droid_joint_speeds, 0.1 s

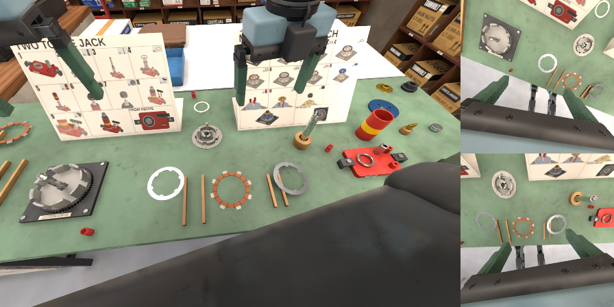R joints 147 42 -91 112 -66 98 -108, 437 -174 282, 0 0 -100, 0 -100 0, 110. L joints 152 37 -93 101 117 -100 66, 470 166 323, 0 0 -100, 0 -100 0, 110. Torso joints 341. Base. Camera 203 -21 479, 53 -16 -83, -30 -95 0

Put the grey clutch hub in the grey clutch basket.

[0.00, 0.00, 0.00, 0.00, 0.00, 0.00, 0.00, 0.00, 0.00, 0.00, 0.00, 0.00, 0.00, 0.00, 0.00, 0.11, 0.000, 0.000, 0.000, 0.00]
